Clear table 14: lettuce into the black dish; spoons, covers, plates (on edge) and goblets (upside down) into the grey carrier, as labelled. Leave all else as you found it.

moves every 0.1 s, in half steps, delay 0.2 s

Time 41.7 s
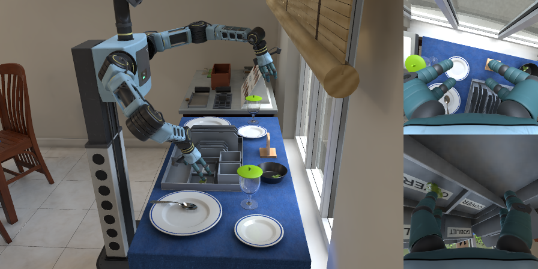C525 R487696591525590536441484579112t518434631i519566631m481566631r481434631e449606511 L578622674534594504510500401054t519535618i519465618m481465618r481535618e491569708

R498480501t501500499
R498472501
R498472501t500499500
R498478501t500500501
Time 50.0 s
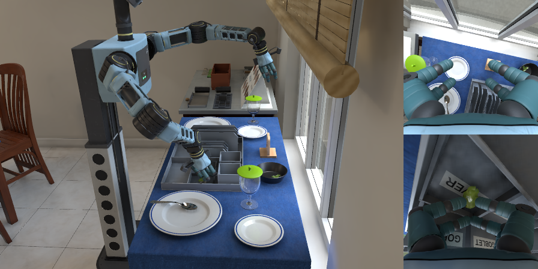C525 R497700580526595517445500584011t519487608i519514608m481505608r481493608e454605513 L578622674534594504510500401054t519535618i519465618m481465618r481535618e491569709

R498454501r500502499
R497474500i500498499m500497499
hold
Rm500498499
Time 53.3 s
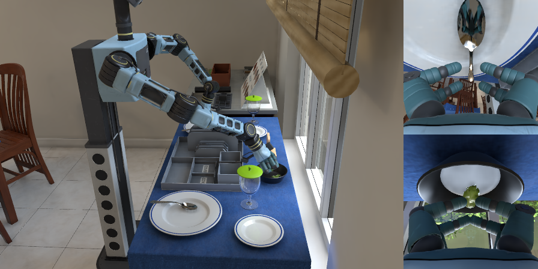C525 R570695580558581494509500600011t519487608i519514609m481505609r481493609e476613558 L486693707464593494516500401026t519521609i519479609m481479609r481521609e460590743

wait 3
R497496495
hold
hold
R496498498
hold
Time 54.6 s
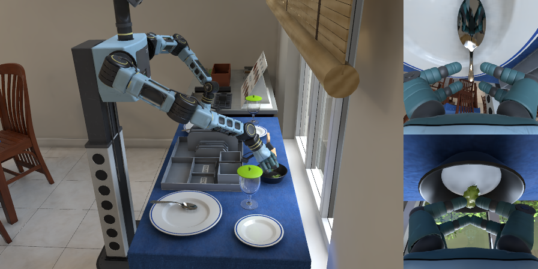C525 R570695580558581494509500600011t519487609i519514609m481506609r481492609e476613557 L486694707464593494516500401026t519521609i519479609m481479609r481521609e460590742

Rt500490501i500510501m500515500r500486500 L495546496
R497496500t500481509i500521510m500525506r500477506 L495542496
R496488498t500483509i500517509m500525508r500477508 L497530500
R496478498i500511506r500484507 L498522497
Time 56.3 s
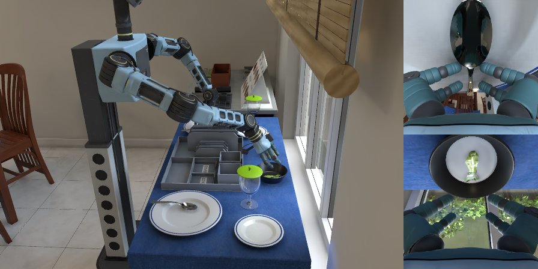C525 R570685580558581494510500600050t519467617i519533617m481533617r481466617e477608548 L486704706465593494516500401024t519520609i519480609m481479609r481520609e465594739

R411402458504502529500t500501499i500497498m500497498r500503498e478436400 L497498500t500496501i500504501m500505500r500495500
R391408450504502534500t500503499i500496499m500496499r500503499 Lt500496500i500504500m500505500r500495500
R372434441504502537500t500503499i500497499m500497499r500502499 Lt500495500i500505500m500505500r500495500
R357458437505502538500t500501499i500499499m500499499r500502499 Lt500495500i500505500m500505500r500495500
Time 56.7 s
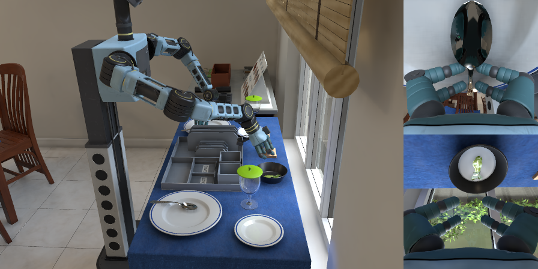C525 R560672575549587495511500599031t519476610i519524610m481524610r481476610e474599532 L486704706464593494516500401011t519513609i519486609m481487609r481513609e465594738

R348478431505502538500t500502499i500496498m500496498r500505498 Lt500495500i500505500m500500501r500499500
R343490430505502538500t500501500i500499500m500499500r500502500 Lt500500499i500501499m500501498r500498498
R340496427505502538500t500500501 Lt500500498i500502497m500504496r500496496
R339498428505502538500 Lt500500498i500502497m500505496r500495496
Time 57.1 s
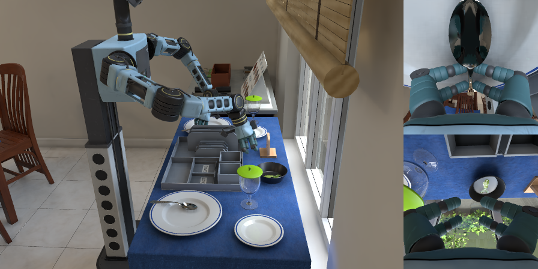C525 R538665565532595497512500599025t519479608i519521608m481521608r481479609e463594516 L486704706464593494516500401001t519508609i519490609m481489610r481511610e465594738

R339500428506502540500r500499500 Lm500504498r500497498
R339500428506502540500e404470441 Li500500499m500503499
R339500428505502538500 L497488500
R342502428505502538500 L499476498
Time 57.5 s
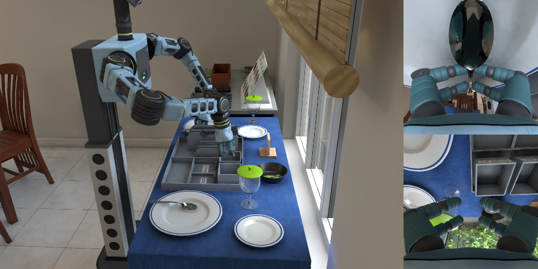C525 R513665554513599499513499599026t519479609i519521609m481521609r481479609e448591505 L486704706464593494516500401001t519509607i519491607m481490608r481510608e465594738

R347516432505502538500 L500454500
R357534437505502538500 L500436500t500501501i500499501m500502499r500498499
R372562444505502538500 L498436501
R387588450505502538500 L497446500
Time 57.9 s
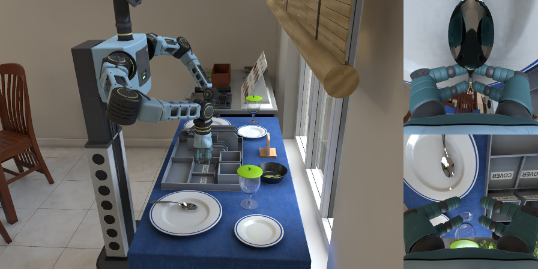C525 R489666543495600501514499599026t519479609i519521609m481521609r481479609e432587498 L486700706464593494516500401001t519508607i519491607m481489609r481510608e463592741

R406612457504502537500 L497466500
R420622463504502534500 Li500501499m500503498r500497498
R439606472502502528500 Lt500499499i500502499
R456580480502502520500 Lm500504498r500496498
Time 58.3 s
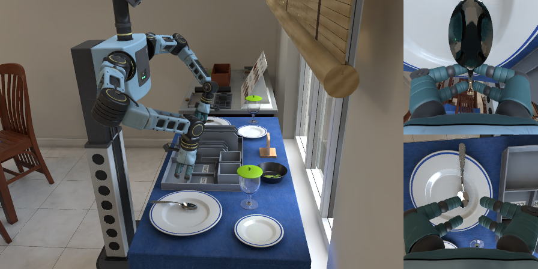C525 R472680536475597504515500599026t519479609i519521609m481521609r481479609e430590498 L485692706465593494516500401003t519509608i519490608m481489609r481510609e460589743

R473548490 Li500502499m500504497r500496497
hold
hold
hold
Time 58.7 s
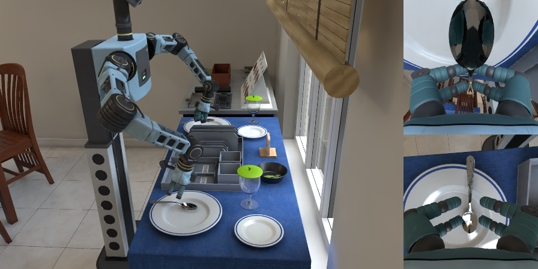C525 R466692532465593506516500599026t519479609i519521609m481521609r481479609e432593500 L486692706464593494516500401001t519509607i519491607m481490609r481510609e459589743

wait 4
R500500500
hold
hold
hold
R497510500
R497522500500502500500
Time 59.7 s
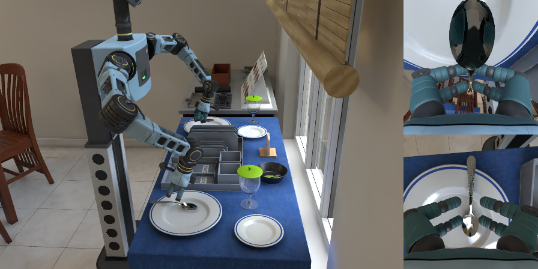C525 R465693532464593506516500599026t519479609i519521609m481521609r481479609e433594500 L485692706464593494516500401001t519509607i519492607m481490608r481510608e459589743

R496538501500504500500
R497546500500506500500e523518511
R497548500
R497542500
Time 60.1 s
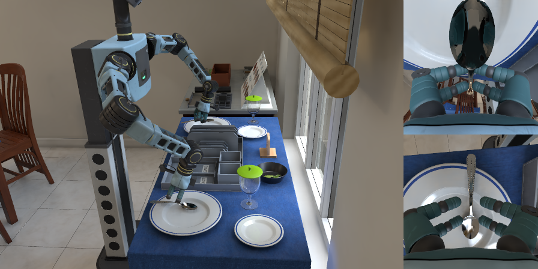C525 R465697532464593506517500598026t519479609i519521609m481521609r481479609e434596501 L485692706464593494516500401001t519509607i519492607m481490608r481510608e459589743

R497532500
R498520501
R498512501
hold
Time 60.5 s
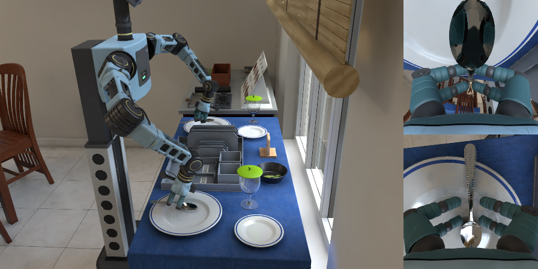C525 R465703532464593507519500598026t519479609i519521609m481521609r481479609e437598502 L485692706464593494516500401001t519509607i519492607m481490608r481510608e460589743

hold
hold
Rt500505499i500495500m500496500r500505500
Rt500505500
Rt500505500i500495500m500496501
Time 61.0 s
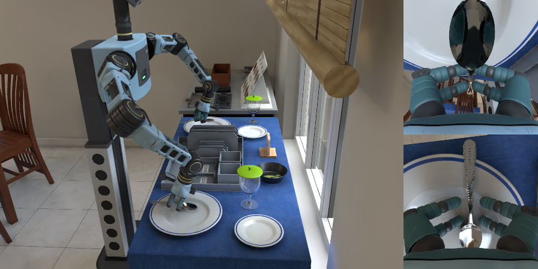C525 R465704533464593507519500598025t519479609i519521609m481521609r481479609e437599502 L485692706464593494516500401001t519509607i519492607m481490608r481510608e460589743

Rt500505500i500495500m500496501r500504501
Rt500505500i500495500m500496501r500504501
Rt500505500i500495500m500496501r500504501
Rt500505500i500495500m500495500r500505500
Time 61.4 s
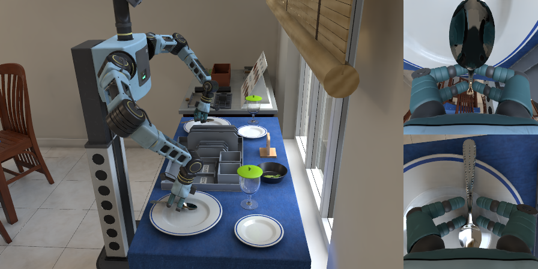C525 R465704533464593507519500598012t519486609i519515609m481515609r481485609e437599502 L485692706464593494516500401001t519509607i519492607m481490608r481510608e460589743

Rt500505500i500495500m500495500r500505500
Rt500501500i500499500m500500501r500501500
Rt500501498i500498498m500499499r500501499
Rt500503496i500495495m500497497r500503497
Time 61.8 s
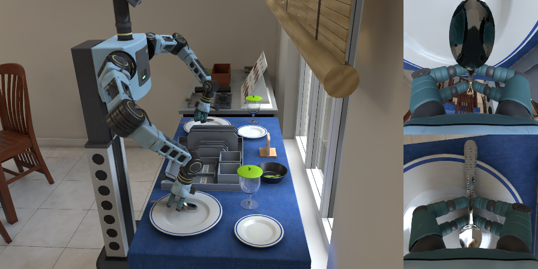C525 R465704533464593507519500598004t519490610i519511610m481511609r481489609e437599502 L485692706464593494516500401001t519509607i519492607m481490608r481510608e460589743

Rt500503497i500495496
R497494500t500503498i500495497m500497498r500503498
R497482500t500502499i500497498m500499500r500501500
R499464498i500497499m500500501r500500501
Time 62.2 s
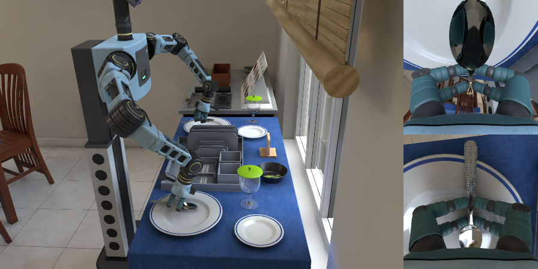C525 R465704532464593507519500598003t519490608i519510608m481509607r481491607e437599502 L485692706464593494516500401001t519509607i519492607m481490608r481510608e460589743

R500442500
R500434500i500496498
R497440500r500501499
R497456500m500498498
